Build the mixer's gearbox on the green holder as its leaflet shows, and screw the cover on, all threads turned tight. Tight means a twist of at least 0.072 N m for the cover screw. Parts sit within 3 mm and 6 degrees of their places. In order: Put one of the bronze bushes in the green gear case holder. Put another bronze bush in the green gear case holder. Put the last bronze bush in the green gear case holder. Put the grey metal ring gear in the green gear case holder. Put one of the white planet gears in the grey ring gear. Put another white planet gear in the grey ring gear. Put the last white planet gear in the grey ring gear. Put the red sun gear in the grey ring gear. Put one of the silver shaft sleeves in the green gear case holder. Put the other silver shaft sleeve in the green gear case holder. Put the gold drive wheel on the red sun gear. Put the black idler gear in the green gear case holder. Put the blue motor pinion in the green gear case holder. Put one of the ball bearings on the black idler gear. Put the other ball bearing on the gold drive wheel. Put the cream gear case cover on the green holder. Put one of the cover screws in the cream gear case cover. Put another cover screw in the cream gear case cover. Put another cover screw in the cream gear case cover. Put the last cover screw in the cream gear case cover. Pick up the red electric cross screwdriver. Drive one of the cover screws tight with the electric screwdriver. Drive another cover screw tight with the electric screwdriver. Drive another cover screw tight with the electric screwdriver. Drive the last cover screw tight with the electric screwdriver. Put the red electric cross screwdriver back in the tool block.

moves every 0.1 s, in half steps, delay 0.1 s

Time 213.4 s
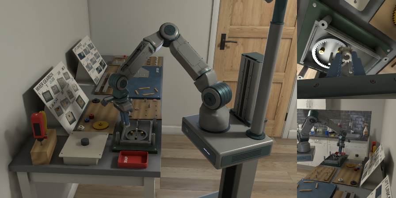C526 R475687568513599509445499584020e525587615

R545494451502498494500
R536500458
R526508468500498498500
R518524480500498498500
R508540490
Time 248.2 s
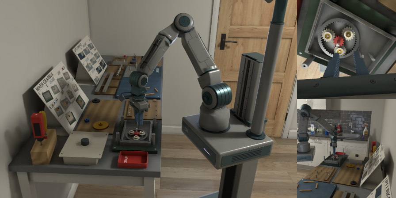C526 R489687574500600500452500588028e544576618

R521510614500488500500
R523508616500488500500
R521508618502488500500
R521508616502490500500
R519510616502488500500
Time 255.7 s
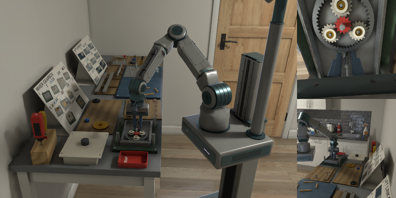C526 R487700581500600503400500506018e539592633

R500454502
R500446506500500500509
R502458518500504500500
R504478534500508500500
R507496562500516500500
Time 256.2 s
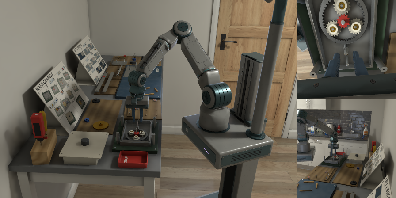C526 R488689583500600503400500508027e546587633

R509502586500522500500
R513504606500526500500
R513506612500528500500
R511506616500530500500
R511506616500530500500
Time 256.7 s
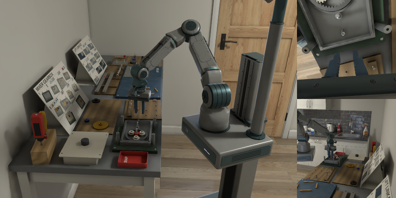C526 R490689604500600502403500525027e558588639

R513504616500528500500
R513506616500528500500
R513506616500528500500
R511506616500530500500
R511504616500530502500
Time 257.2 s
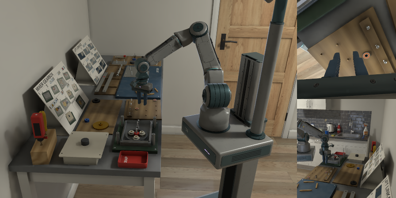C526 R493691634501600501413500549027e570592645

R513506614500528502500
R513506610500526500500
R511506604500526500500
R507508586500522500500
R507512566500516500500
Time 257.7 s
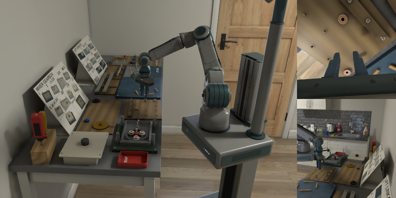C526 R496692662500600500427500569027e576598650

R504516540502510500500
R502516520
R500510506
hold
hold
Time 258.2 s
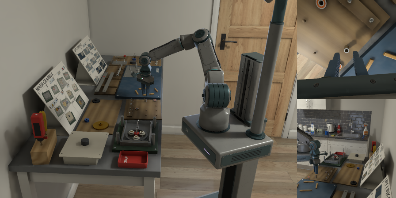C526 R497696672500600500433500574027e576602653

R500502498500504500500
R500504498500508500500
R498510500500514500500
R498512500500518500500
R500514500500520500500
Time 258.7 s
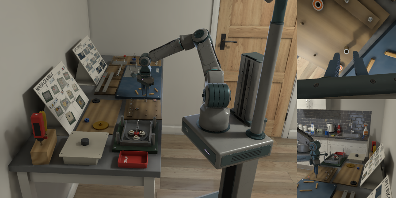C526 R497697672500600500440500580027e575603653

R500514498500516500500
R500520498500510500500
R500526500500506500500
R500526500
R500518500
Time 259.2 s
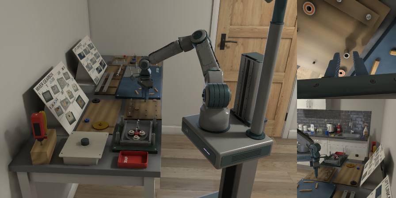C526 R497702672501600500447500585027e574604653

R500508500
R500502500
hold
R500500498500500500473
hold
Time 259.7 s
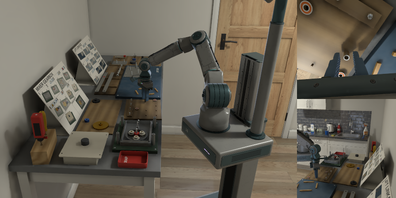C526 R497704672501600500447500585012e573605654

R500500500
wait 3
R500488494
R498476484500502500500
R495468456500508500500
R493472424500514500500
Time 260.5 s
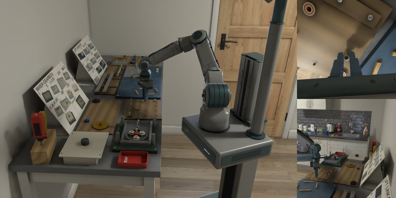C526 R497701670500600500448500586012e573602652

R489474402500516500500
R489478392498518500500
R489478390498518500500
R489480392498518500500
R487478390500518500500
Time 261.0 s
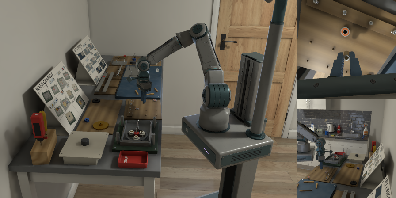C526 R494695647500600500460500592012e570592645

R489478390500518500500
R489478390500518500500
R489478390498518500500
R487480392498518500500
R487480394498518500500
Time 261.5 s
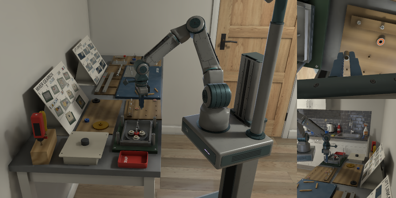C526 R491689617500600500477500597012e561580632

R489480398500518500500
R489482404500516500500
R493492420500512498500
R495502440498510500500
R496510466498506500500
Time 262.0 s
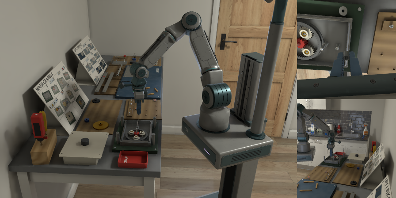C526 R488686593501600501490499600012e552575622

R498514486
R498510496
hold
R500500500
hold
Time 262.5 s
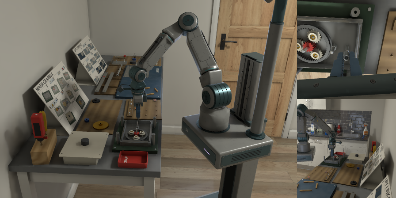C526 R488688590500600500492500600012e550575622

hold
R500506502
R498510502
R498516502
R498520500
R500528500
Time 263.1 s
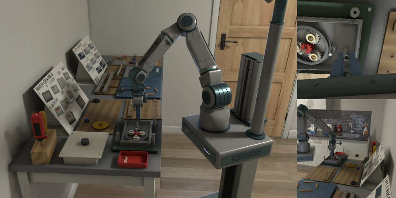C526 R488691590500600500492500600012e548577622

R500532500
R500534500
R500534500e478510498
R500526500
R500516500
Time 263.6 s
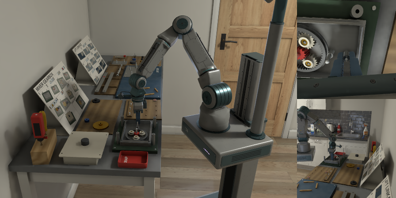C526 R488699590500600500492500600012e544580623

R500506500
hold
hold
R500502500500500500510
R500502500500500500506
hold
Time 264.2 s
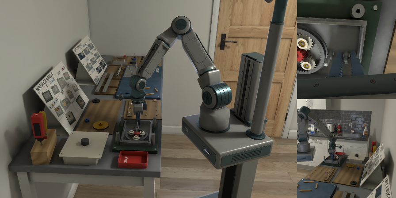C526 R488700590500600500492500600022e542580623

hold
R500492500
R500478500
R496460500
R490442502
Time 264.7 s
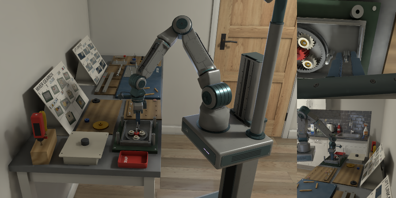C526 R488697590500600500492500600018e543580623

R468442504500502500518
R438462507
R408486511
R392500515
R386506515
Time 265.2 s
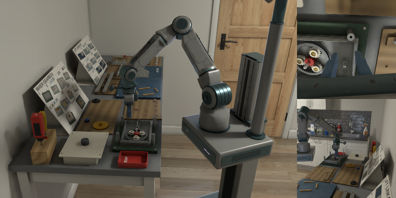C526 R474688592500600500493500600036e543580623

R386512515
R388518515
R394522515
R408524513
R426526509
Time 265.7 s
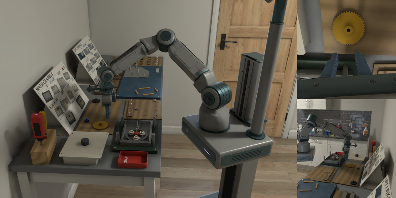C526 R446691596501600500493501600036e523596623

R450524507
R474522504
R490514502
R498508500
hold
